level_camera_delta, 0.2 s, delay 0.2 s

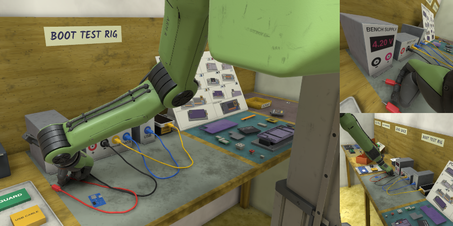R -279 433 688, -34 93 15, 43 1 90, 0, tips 18 37 104, 19 56 105, 7 43 71, -10 40 63. Base. Camera 426, 0 32 95, 100 0 0

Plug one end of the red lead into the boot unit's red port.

R502496503501500500503t499496503i499505503m500500503r500500503 B500500500
